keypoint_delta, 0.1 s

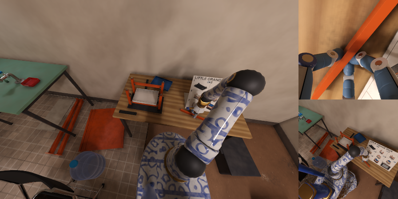R 387 777 402, 0 100 0, 41 0 91, 5, tips 0 -16 146, 3 5 145, -7 5 142. Base. Camera 1555, 0 81 59, 100 0 0

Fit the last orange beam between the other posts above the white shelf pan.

R500499500491501480509501519t500529482i471480470m527484476
